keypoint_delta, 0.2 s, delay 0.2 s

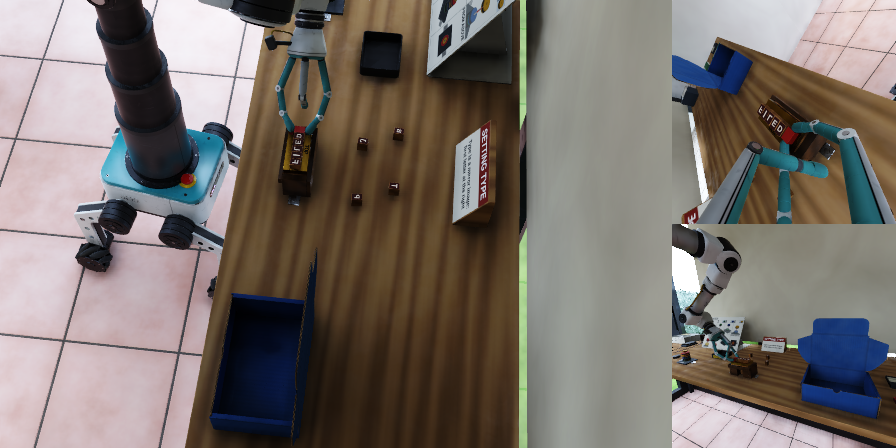R -50 1473 1047, -8 70 -71, 6 71 70, 47, tips 0 53 154, 19 10 199, -13 8 202. Base. Camera 1568, 1 87 49, 100 -2 0

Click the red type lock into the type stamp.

R499501500500495495501504504t500500499i496500500m486505494 B500500500
